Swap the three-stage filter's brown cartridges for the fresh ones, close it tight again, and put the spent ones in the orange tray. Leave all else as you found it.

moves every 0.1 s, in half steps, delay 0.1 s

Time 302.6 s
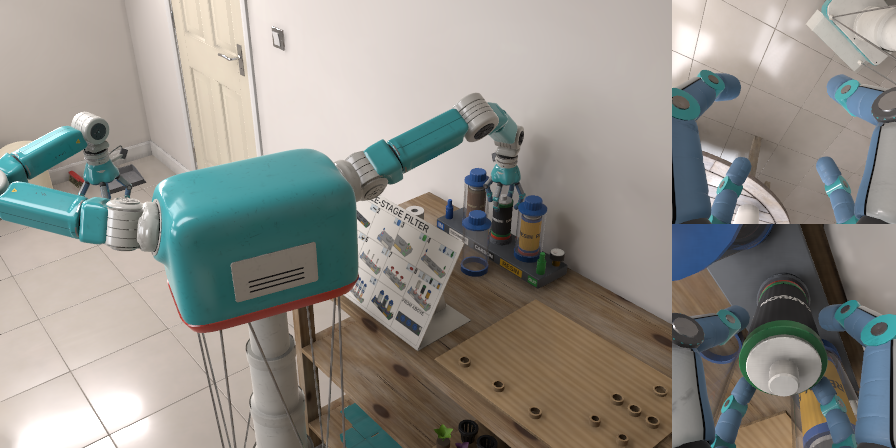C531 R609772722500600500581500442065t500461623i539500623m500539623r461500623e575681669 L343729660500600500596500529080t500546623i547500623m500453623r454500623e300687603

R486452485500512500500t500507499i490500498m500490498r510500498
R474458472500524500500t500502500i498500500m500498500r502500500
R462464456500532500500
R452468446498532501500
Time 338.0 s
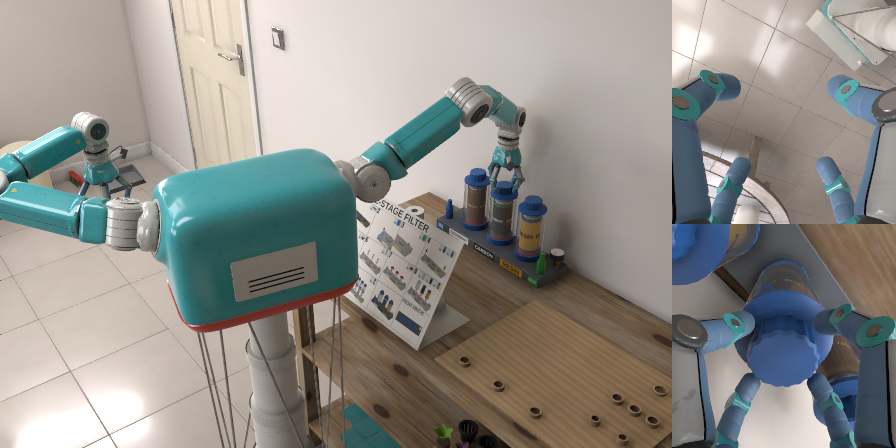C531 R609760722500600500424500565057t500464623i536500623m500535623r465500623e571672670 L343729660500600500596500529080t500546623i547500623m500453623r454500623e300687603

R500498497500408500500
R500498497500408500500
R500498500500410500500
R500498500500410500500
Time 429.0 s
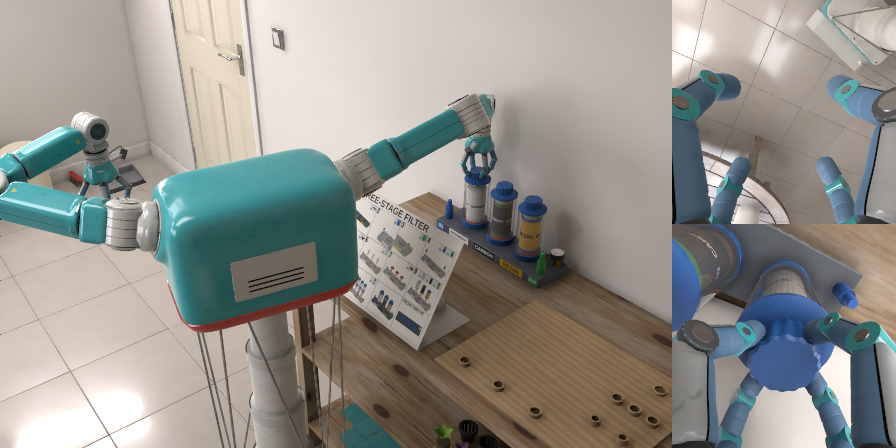C531 R593759744500600500475500597042t500473622i526500622m500528623r471500623e572685678 L343729660500600500596499529080t500546623i547500623m500453623r454500623e300687603

Rt500509497i487500496m500484495r515500495
R506496498501502502500t500501500i499500500m500499500r501500500
R506496498501498502500t500499500i501500500m500501500r499500500
R504496499500488500500t500498500i502500500m500502500r497500500
R503498498500456497500t500496500i503500500m500503500r497500500
R502498499500424497500t500494500i505500500m500505500r495500500
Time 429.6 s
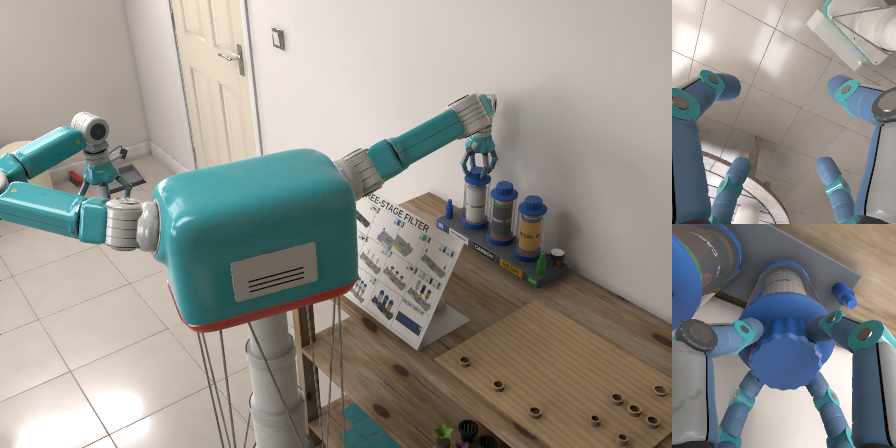C531 R594759744500600500468500595047t500471623i530500623m500531624r469500623e572685678 L343729660500600500596500529080t500546623i547500623m500453623r454500623e300687603

R502496499500408500500i505500500
R499498498500406500500t500496500i504500500
R499498498500406500500
R502498499500406500500r499500500
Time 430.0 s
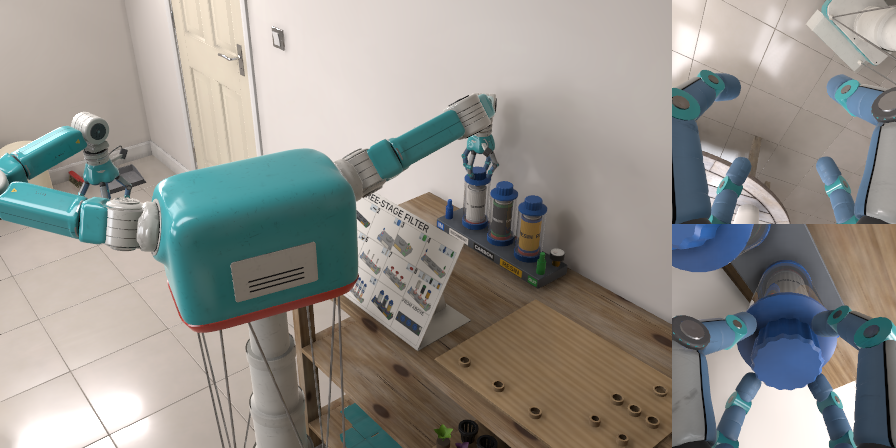C531 R594759744500600500415500553057t500465623i535500623m500536624r465500623e572685678 L343729660500600500596500529080t500546623i547500623m500453623r454500623e300687603

R500498500500408500500
R500498500500406497500
R500498497500406497500
R500496497500412500500t500504500i496500500m500495499r504500500
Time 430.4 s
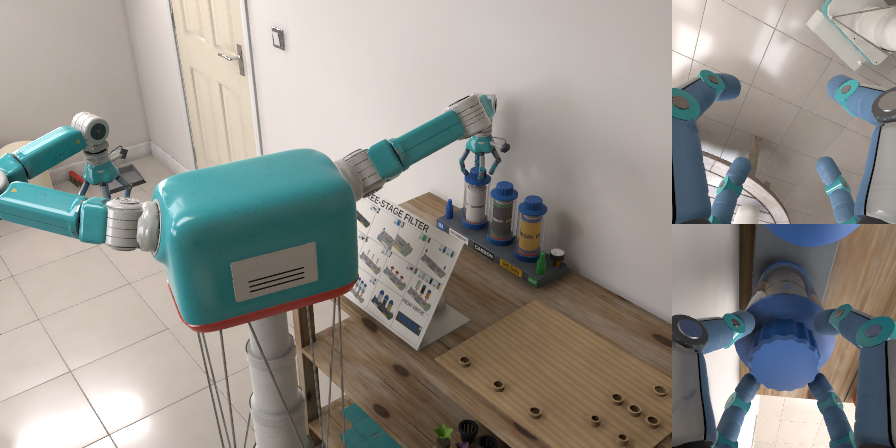C531 R594759744500600500401500485058t500465623i536500623m500536624r465500623e572685678 L343729660500600500596500529080t500546623i547500623m500453623r454500623e300687603

R500496500500446500500m500494499r505500500
R500498500500480500500t500504500i495500500
R502498499500498500500t500504500i496500500m500495500r505500500
R502498499500510500500t500504500i496500500m500496500r505500500
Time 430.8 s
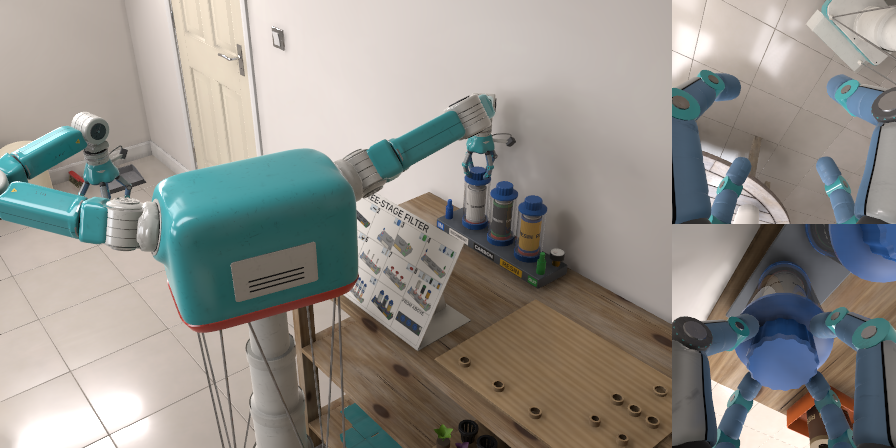C531 R594759744500600500412500453049t500469623i531500623m500531623r469500623e572685678 L343729660500600500596500529080t500546623i547500623m500453623r454500623e300687603

R500498497500530500500t500500501i499500500m500499500r501500500
R502498499500552500500t500507498i488500496m500487496r513500496
R503498498500576500500t500519491i473500487m500473487r528500486
R503498498500594500500t500527485i464500478m500462477r539500476
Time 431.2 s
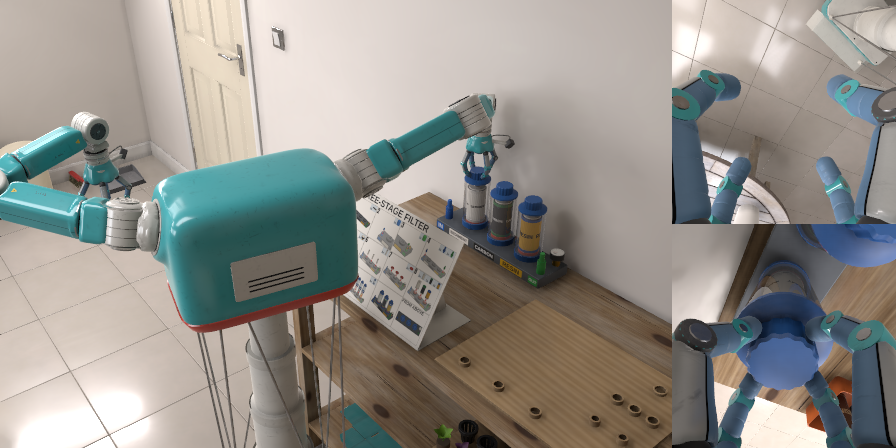C531 R594759744500600500402500480043t500472623i527500622m500528623r471500623e572685678 L343729660500600500596500529080t500546623i547500623m500453623r454500623e300687603

R503498498501602502500t500524487i467500481m500465479r536500479
R503496498501604502500t500522489i469500482m500466480r535500480
R503496498500604500500e495492504
R504496499500604500500
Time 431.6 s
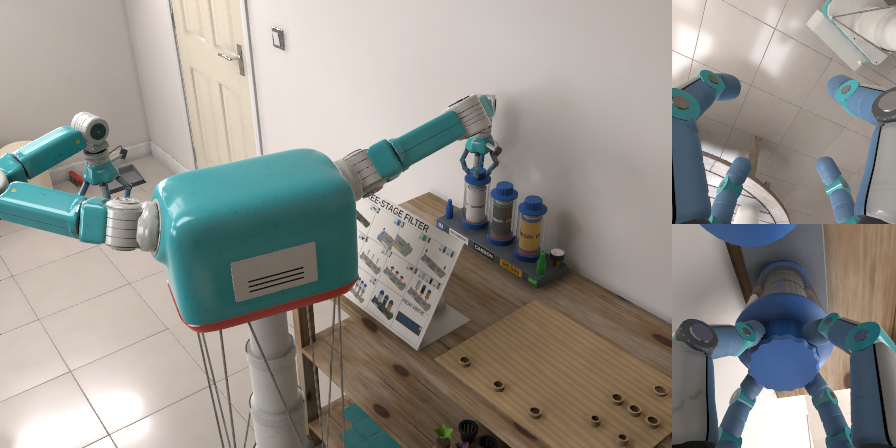C531 R594760744500600500415500553041t500474622i526500621m500528622r472500622e572685678 L343729660500600500596500529080t500546623i547500623m500453623r454500623e300687603

R504496499500604500500
R506496498500596500500t500517492i475500488m500473487r527500487
R506496498500562500500t500506498i491500497m500490497r510500497
R505496496500524500500t500499500i501500500m500501500r499500500
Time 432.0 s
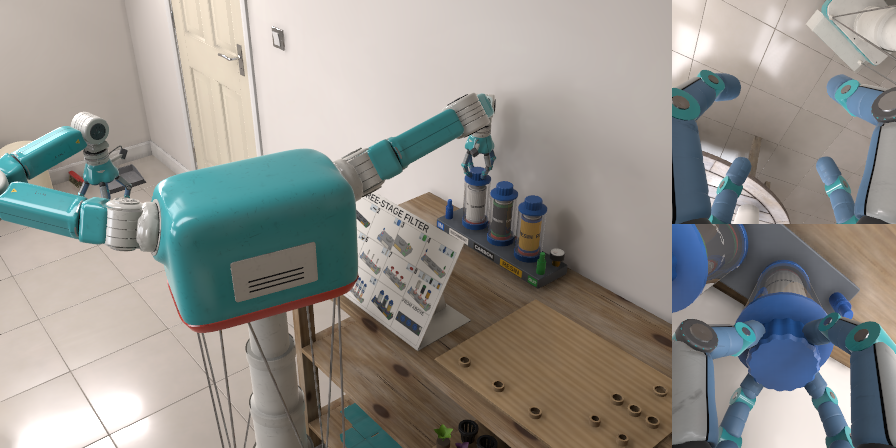C531 R593760744500600500470500595041t500473622i526500622m500528622r472500622e572685678 L343729660500600500596499529080t500546623i547500623m500453623r454500623e300687603

R505496496500504500500t500498500i502500500m500502500r498500500
R505496496500490500500t500497500i502500500m500503500r497500500
R503496498502456499500t500496500i503500500m500503500r496500500
R502498499502424499500t500495500i505500500m500504500r496500500
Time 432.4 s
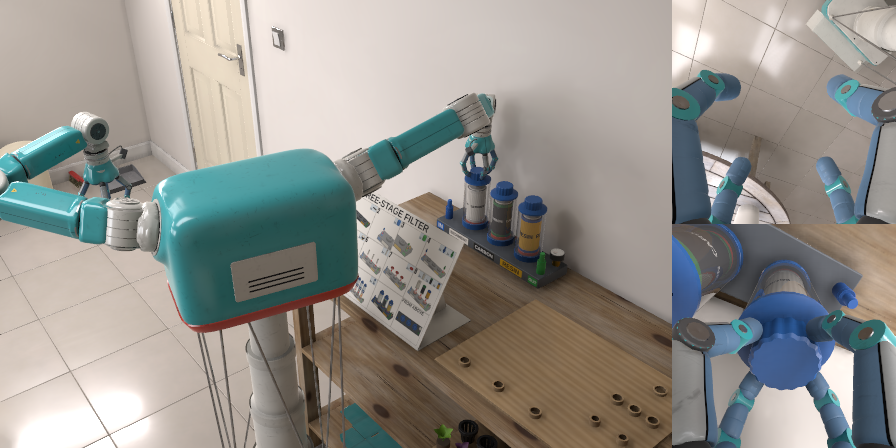C531 R594759744500600500468500595048t500470622i530500622m500532623r469500623e572684678 L343729660500600500596500529080t500546623i547500623m500453623r454500623e300687603

R502498499500408500500t500496500i506500500m500504500r497500500
R500498500499406498500t500497501i504500501r498500501
R500498500499406498500
R499498498500408500500
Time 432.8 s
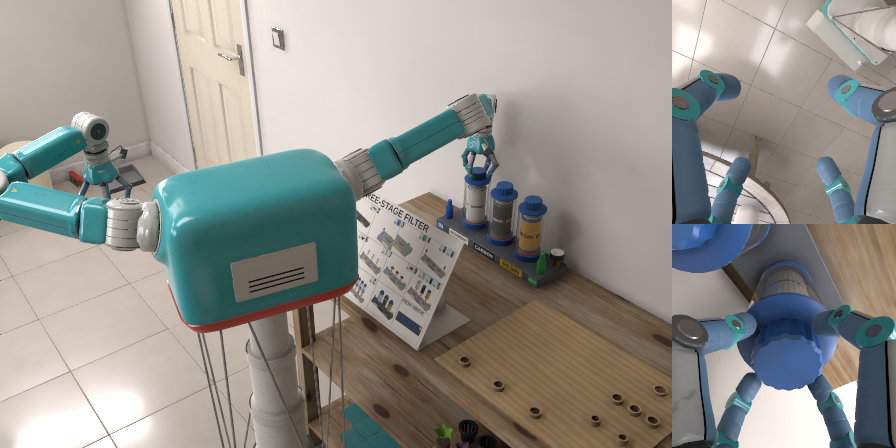C531 R594759744500600500415500553057t500465623i535500623m500535623r465500623e572685678 L343729660500600500596500529080t500546623i547500623m500453623r454500623e300687603

R499498498500408500500r499500500
R502496499500408500500
R502498499500406500500
R500498500502412499500t500504500i496500500m500496500r505500500
